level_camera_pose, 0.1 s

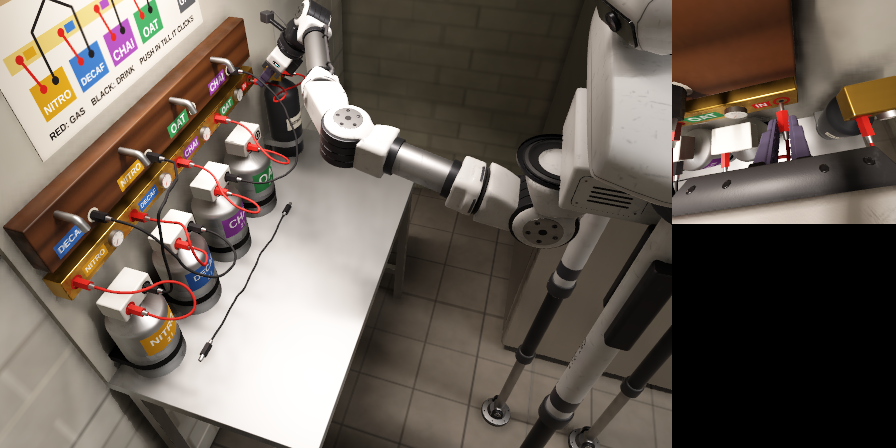R -206 662 1133, -62 76 21, 32 0 95, 15. Base. Camera 987, -3 73 69, 100 4 0
R448665533438576521532500595015 B500500500

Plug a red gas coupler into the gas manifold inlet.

R447665534438576521532500595000
